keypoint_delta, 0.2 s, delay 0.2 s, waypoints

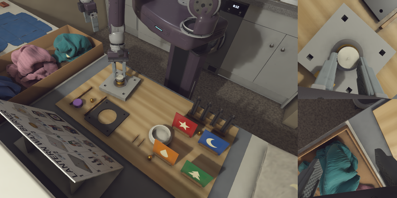R -271 514 910, 0 100 0, 56 0 -83, 94. L -110 637 670, 3 94 -34, -100 1 -7, 36. Base. Camera 720, 4 78 63, 100 -6 0

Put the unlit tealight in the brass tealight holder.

R501500499499500501499500501 L501504500504499500495499499 B500500500
